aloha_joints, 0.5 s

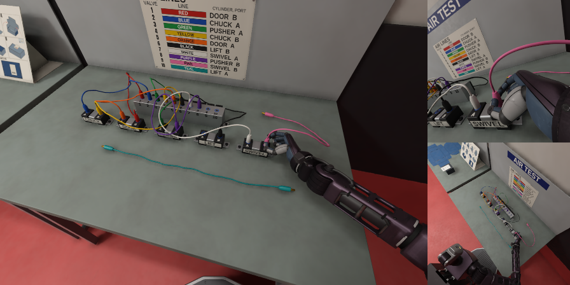R joints 22 56 -47 103 -20 -12 144, 538 -163 45, 42 81 -40, 91 -39 16, 2, tips 19 27 90, 16 46 93, 6 38 52, -8 36 47, -18 35 43. Torso joints 673. Base. Head 0 50. Camera 125 -1 531, 64 0 -76, 0 -100 0
[0.381, 0.971, -0.814, 1.797, -0.342, -0.205, 2.510, 0.03, 0.019, 0.027, 0.090, 0.016, 0.046, 0.093, 0.006, 0.038, 0.052, -0.008, 0.036, 0.047, -0.018, 0.035, 0.043, 0.673, 0.000, 0.000, 0.000, 0.000, 0.872]

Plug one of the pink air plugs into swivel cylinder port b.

[0.470, 1.021, -0.920, 1.833, -0.228, -0.253, 2.512, 0.00, 0.018, 0.049, 0.076, 0.021, 0.024, 0.074, 0.006, 0.037, 0.053, -0.008, 0.037, 0.046, -0.018, 0.034, 0.043, 0.673, 0.000, 0.000, 0.000, 0.002, 0.873]
